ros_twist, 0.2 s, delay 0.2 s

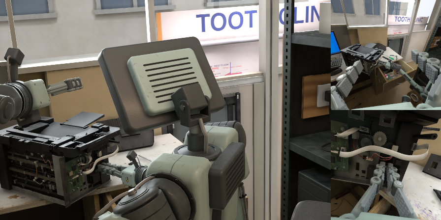R 574 -387 827, 99 -15 1, -15 -99 0, 6. L 368 68 1216, 28 -95 -13, -92 -30 26, 116. Camera -230 761 1399, 42 -87 -26, -91 -42 -6

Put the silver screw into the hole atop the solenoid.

right_twist: {linear: {x: 0.015, y: -0.003, z: 0.002}, angular: {x: 0.00, y: 0.00, z: 0.00}}
right_gripper: {position: 0.000}
left_twist: {linear: {x: 0.000, y: 0.000, z: 0.000}, angular: {x: 0.00, y: 0.00, z: 0.00}}
left_gripper: {position: 0.116}
